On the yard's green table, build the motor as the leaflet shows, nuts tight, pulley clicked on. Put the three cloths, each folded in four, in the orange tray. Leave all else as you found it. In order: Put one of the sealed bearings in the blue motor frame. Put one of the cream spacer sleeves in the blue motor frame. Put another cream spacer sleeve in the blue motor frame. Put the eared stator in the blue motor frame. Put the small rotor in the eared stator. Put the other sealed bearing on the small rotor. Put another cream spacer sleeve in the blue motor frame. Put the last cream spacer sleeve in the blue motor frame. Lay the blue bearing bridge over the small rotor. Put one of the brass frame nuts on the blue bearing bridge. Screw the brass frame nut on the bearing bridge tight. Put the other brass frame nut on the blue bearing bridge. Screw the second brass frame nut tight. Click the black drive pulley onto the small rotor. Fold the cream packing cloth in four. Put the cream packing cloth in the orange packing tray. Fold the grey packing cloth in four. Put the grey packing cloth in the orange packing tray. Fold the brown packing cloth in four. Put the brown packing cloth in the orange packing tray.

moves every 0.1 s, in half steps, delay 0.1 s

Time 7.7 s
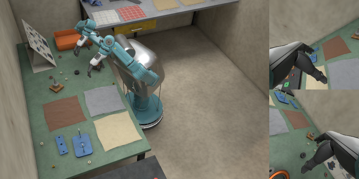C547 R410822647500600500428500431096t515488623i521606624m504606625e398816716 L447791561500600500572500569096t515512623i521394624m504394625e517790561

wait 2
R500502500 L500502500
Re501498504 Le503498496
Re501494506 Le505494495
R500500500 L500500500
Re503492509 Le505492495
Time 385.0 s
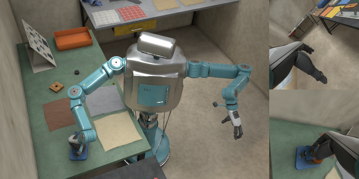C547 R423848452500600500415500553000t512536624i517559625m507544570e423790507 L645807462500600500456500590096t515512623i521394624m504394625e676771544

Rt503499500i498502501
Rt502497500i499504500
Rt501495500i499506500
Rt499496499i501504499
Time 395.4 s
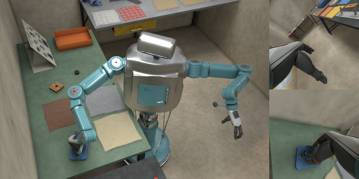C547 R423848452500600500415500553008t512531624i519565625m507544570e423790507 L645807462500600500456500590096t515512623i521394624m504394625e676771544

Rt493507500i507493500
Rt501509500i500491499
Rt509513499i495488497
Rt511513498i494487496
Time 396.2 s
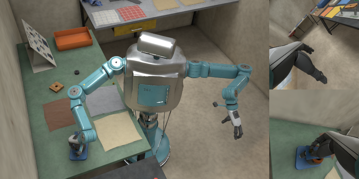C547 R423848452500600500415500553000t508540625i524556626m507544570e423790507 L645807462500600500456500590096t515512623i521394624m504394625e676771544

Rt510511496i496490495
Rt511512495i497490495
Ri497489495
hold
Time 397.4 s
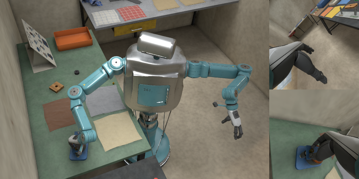C547 R423848452500600500415500553006t507533625i523563626m507544570e423790507 L645807462500600500456500590096t515512623i521394624m504394625e676771544

Rt498508499i503492498
Rt506511498i496489497
Rt510513498i494487496
Rt512507499i496492498
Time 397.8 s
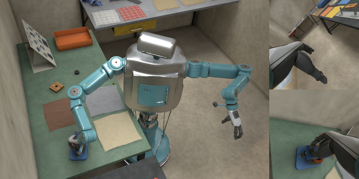C547 R423848452500600500415500553000t505541624i525555624m507544570e423790507 L645807462500600500456500590096t515512623i521394624m504394625e676771544

Rt511507499i497493498
Ri497492497
Rt510509497i496491496
Rt510510496
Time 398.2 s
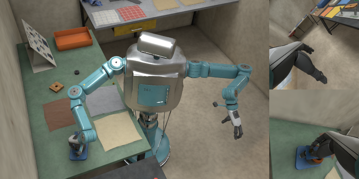C547 R423848452500600500415500553000t508539624i522557625m507544570e423790507 L645807462500600500456500590096t515512623i521394624m504394625e676771544

Ri496490495
Rt511512495
Rt510513495
hold
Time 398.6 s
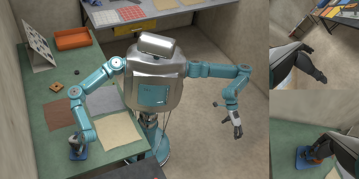C547 R423848452500600500415500553000t512537624i518559625m507544570e423790507 L645807462500600500456500590096t515512623i521394624m504394625e676771544

Rt504499500i498502501
Rt503496500i498505501
Rt502495500i498506500
Rt498496500i501504500
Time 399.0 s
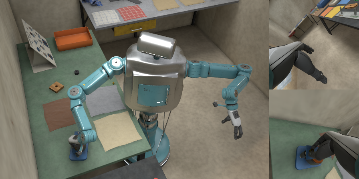C547 R423848452500600500415500553005t516533624i516563626m507544570e423790507 L645807462500600500456500590096t515512623i521394624m504394625e676771544

Rt492499500i506501500
Rt488503500i510497500
Rt488506500i510494500
Rt495508499i506493499
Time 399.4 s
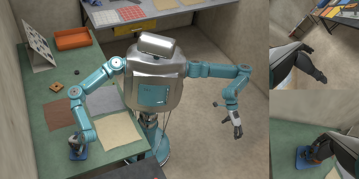C547 R423848452500600500415500553006t506533624i523563626m507544570e423790507 L645807462500600500456500590096t515512623i521394624m504394625e676771544

Rt503510499i499490498
Rt510513498i495487496
Rt511512498i495487496
Rt511507499i496493498
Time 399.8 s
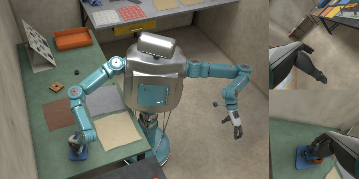C547 R423848452500600500415500553000t506541624i525555625m507544570e423790507 L645807462500600500456500590096t515512623i521394624m504394625e676771544

Rt511507498i496493497
Rt511508497i496492496
Ri496491495
Rt510511496
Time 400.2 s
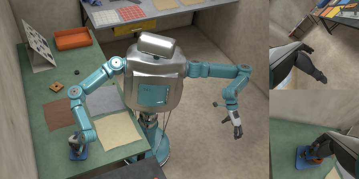C547 R423848452500600500415500553000t509538624i521558625m507544570e423790507 L645807462500600500456500590096t515512623i521394624m504394625e676771544

Rt510512495i497489495
Rt510513495i498489496
hold
Ri500488496
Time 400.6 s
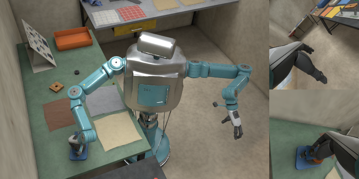C547 R423848452500600500415500553000t512537624i517559625m507544570e423790507 L645807462500600500456500590096t515512623i521394624m504394625e676771544

Rt504497500i498504500
Rt504494500i498506500
Rt502495500i499506500
Rt495497500i504503500
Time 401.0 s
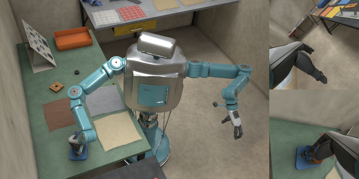C547 R423848452500600500415500553007t515532624i515564625m507544570e423790507 L645807462500600500456500590096t515512623i521394624m504394625e676771544

Rt490502500i509499500
Rt488505500i511495500
Rt492507500i508493500
Rt500509499i502492499
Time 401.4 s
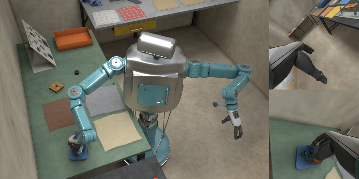C547 R423848452500600500415500553004t504534624i526562625m507544570e423790507 L645807462500600500456500590096t515512623i521394624m504394625e676771544

Rt507512498i496488497
Rt511513497i494487496
Rt511508499i495492498
Rt511507499
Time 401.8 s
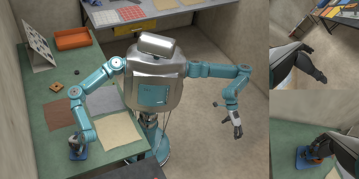C547 R423848452500600500415500553000t505541624i524556625m507544570e423790507 L645807462500600500456500590096t515512623i521394624m504394625e676771544

Rt512507498
Rt512509497i497491496
Ri496490495
Rt512510496
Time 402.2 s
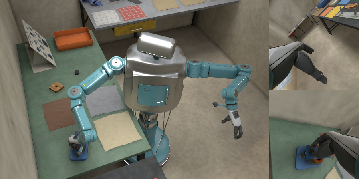C547 R423848452500600499415500553000t507539624i521558625m507544570e423790507 L645807462500600500456500590096t515512623i521394624m504394625e676771544

Rt512511495i496489495
Rt513512495
hold
Rt506496501i499503501
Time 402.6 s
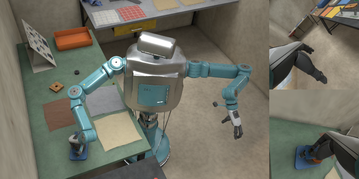C547 R424849453500600500415500553000t510539623i516558625m507544570e423790507 L645807462500600500456500590096t515512623i521394624m504394625e676771544

Rt506493501i499506500
Rt505493501i499507500
Rt500496500i503504500
Rt492500500i508500500
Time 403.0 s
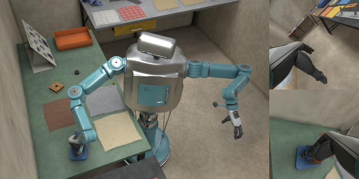C547 R423848452500600500415500553008t515532624i516565625m507544570e423790507 L645807462500600500456500590096t515512623i521394624m504394625e676771544

Rt488504500i511496500
Rt489506500i510494500
Rt496508500i504493500
Rt505511499i498490498
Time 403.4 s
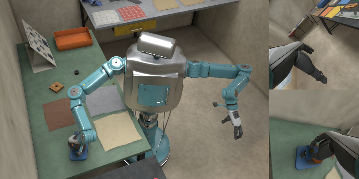C547 R423848452500600500415500553002t503535624i527560625m507544570e423790507 L645807462500600500456500590096t515512623i521394624m504394625e676771544

Rt511513498i494487496
Rt512508499i495491497
hold
Rt510507498i496492497
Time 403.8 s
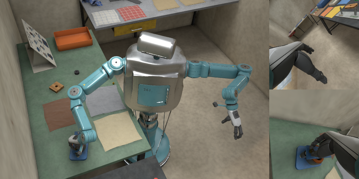C547 R423848452500600500415500553000t507541624i524556625m507544570e423790507 L645807462500600500456500590096t515512623i521394624m504394625e676771544

Rt511508497
Rt511509497i496491496
Rt512510496i496491496
Rt513511496
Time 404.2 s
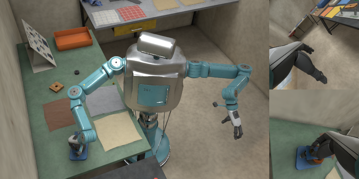C547 R423848452500600499415500553000t506540623i521556625m507544570e423790507 L645807462500600500456500590096t515512623i521394624m504394625e676771544

Ri497490496
hold
Rt510512496
Rt509506498i500495498
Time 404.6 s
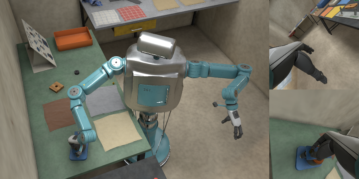C547 R423848452500600499415500553000t508537624i517558625m507544570e423790507 L645807462500600500456500590096t515512623i521394624m504394625e676771544

Rt508497500i499504500
Rt508494500i498507500
Ri499505500
Rt502497500
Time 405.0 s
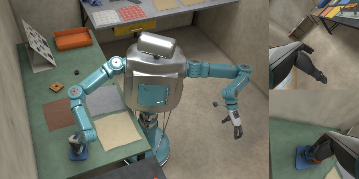C547 R423848452500600500415500553007t515532624i515564625m507544570e423790507 L645807462500600500456500590096t515512623i521394624m504394625e676771544

hold
Rt499499501
Rt500500501
Rt500499500i500499500m500500502
Rt500499500m499500502
Rt500497500i500501500m499500502
R500502500m500500502
Rm500500502
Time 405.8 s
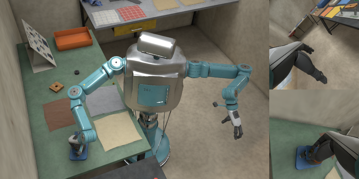C547 R423848452500600500415500553010t515529624i515565625m506544572e423790507 L645807462500600500456500590096t515512623i521394624m504394625e676771544

hold
R500502500t500499500
hold
hold
hold
R500504500
hold
R500500500
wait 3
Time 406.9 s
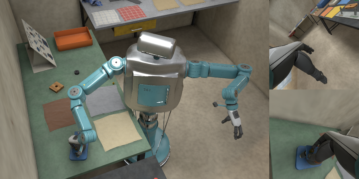C547 R423849452500600500415500553013t515527624i515566626m506544574e423790507 L645807462500600500456500590096t515512623i521394624m504394625e676771544

Ri499501501
hold
Rt500503500i500498500
Rt500505500i500494500
Ri501493500
Rt500504500i501494500
Rt500504500i501493499
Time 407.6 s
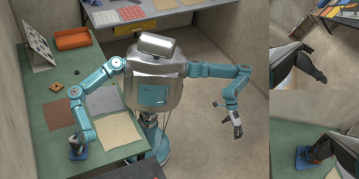C547 R423848452500600500415500553005t515532624i516561626m506544574e423790507 L645807462500600500456500590096t515512623i521394624m504394625e676771544

Rt500504500i500498499
Rt500502499i500495498
Rt501507498i502490497m500500498
Rt501511496i502485495m500500497
R502504498t501512496i502484495m500500497
R502504498m500500497
R500504500m500500497
Rm500500497
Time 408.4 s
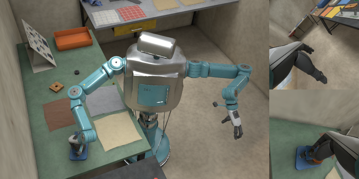C547 R423849452500600500415500553003t515534624i516559626m506544570e423790507 L645807462500600500456500590096t515512623i521394624m504394625e676771544

Rm500500497
R502502498
Rm500500497
R500504500
hold
Rm500500497
hold
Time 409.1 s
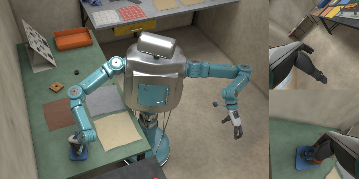C547 R423849452500600500415500553003t515533624i516558626m506545565e423790507 L645807462500600500456500590096t515512623i521394624m504394625e676771544

hold
R500502500
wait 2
R500500500t500506498i501493498
Rt500501500i500499500
Rt500499500i500501500
Rt500498500i500502500
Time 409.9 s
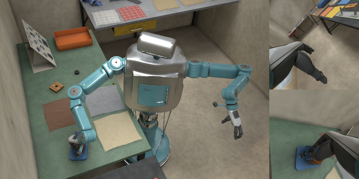C547 R423848453500600500415500553005t515532624i516560626m507545563e423790507 L645807462500600500456500590096t515512623i521394624m504394625e676771544

Rt500498500i500502500
Rt500498500
Rt500499500i499502500
Rt500501500
Rt500501500
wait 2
R500502500500486500500
R500502500500462500500i500501499
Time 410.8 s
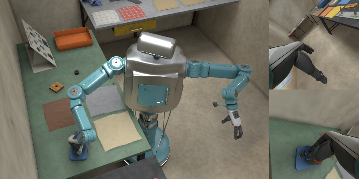C547 R423849452500600500413500549007t515531624i515562626m507545563e423790508 L645807462500600500456500590096t515512623i521394624m504394625e676771544

R498500500500444500500
R498500500500438500500
R500500500498436500500i500502500m500500502
R502500500498436500500i500501501m500500504
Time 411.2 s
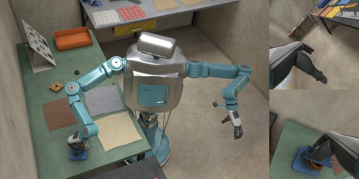C547 R423849452500600500401500514008t515531624i515563625m507545563e418789513 L645807462500600500456500590096t515512623i521394624m504394625e676771544

R500500500500438500500m500499504
R500500500500438500500i500499500m500499507
R500500500500438500500
R500500502500452500500m500500505
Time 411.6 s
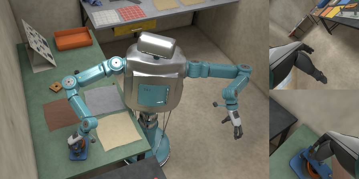C547 R423849452500600500405500468007t515531624i515564625m507543569e413786523 L645807462500600500456500590096t515512623i521394624m504394625e676771544

R500500502500476500500
Rm500500502
Rm500500502
R500500498
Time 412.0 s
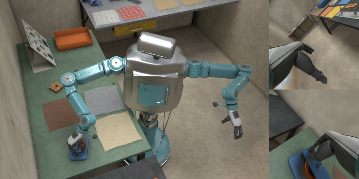C547 R423849453500600500412500453007t515531624i515563625m507543573e410784528 L645807462500600500456500590096t515512623i521394624m504394625e676771544

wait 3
Rt500505500i500496500
hold
Ri500496500
Rt500502499
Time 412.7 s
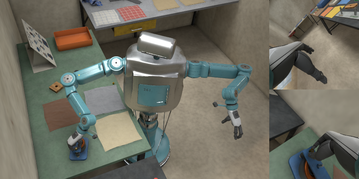C547 R423849452500600500412500453004t515533625i515561626m507543574e410784527 L645807462500600500456500590096t515512623i521394624m504394625e676771544

R500502500t501507498i501493498m500500498
R500504500t501512496i502488496m500500497
R500506500t501513496m500500497
Rt501514496i502487496m500500497
Rm500500497
Rm500500497
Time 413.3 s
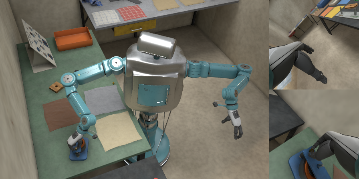C547 R423849453500600499412500453002t515535624i516560625m507543570e410784527 L645807462500600500456500590096t515512623i521394624m504394625e676771544

Rm500500497
R500504500
Rm500500497
hold
Rm500500497
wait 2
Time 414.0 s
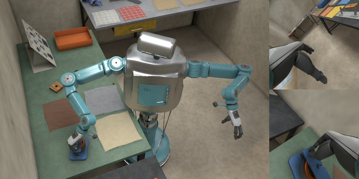C547 R423849453500600499412500453002t515535624i516559625m507544564e410784527 L645807462500600500456500590096t515512623i521394624m504394625e676771544

Rm500501499
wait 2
R500504500500506500500
R500504500500518500500
R500504498500528498500
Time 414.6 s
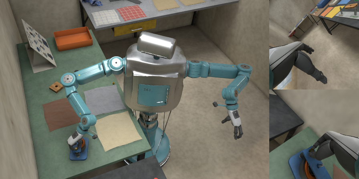C547 R423849453500600499410500456002t515535624i516559625m507545563e410784527 L645807462500600500456500590096t515512623i521394624m504394625e676771544

R500504500500532498500
R500504500500532500500
R500504502502532500500
R500504502502534500500
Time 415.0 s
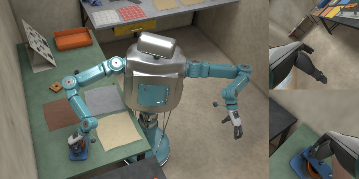C547 R423849452500600499402500480002t513535624i516559625m507545563e413787521 L645807462500600500456500590096t515512623i521394624m504394625e676771544

R500504502500534500500
R500504502500532500500t504513496i502489496
R500504502502532500500
R500504502502532500500
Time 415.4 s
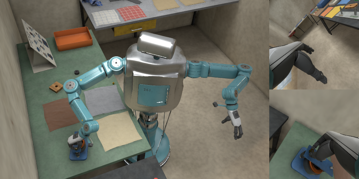C547 R423849452500600499400500500001t513535624i516558625m507545563e415789518 L645807462500600500456500590096t515512623i521394624m504394625e676771544

R500504502502532500500
R500504502500532500500
R500504502500532500500t507513496
R500504502502534498500
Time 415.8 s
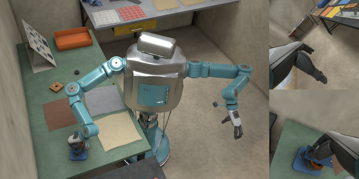C547 R423849453500600499403500526001t511535624i517558625m507545563e419791513 L645807462500600500456500590096t515512623i521394624m504394625e676771544

R500504500502534498500
R500504500500532500500
R502504502500532500500
R502504502502526500500t510513496
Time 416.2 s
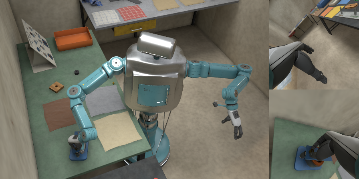C547 R423849453500600499411500545001t510536624i517558625m507545563e422792510 L645807462500600500456500590096t515512623i521394624m504394625e676771544

R500504500502514500500
hold
R497504495
hold
R498502500500500500500t504506498i500495498
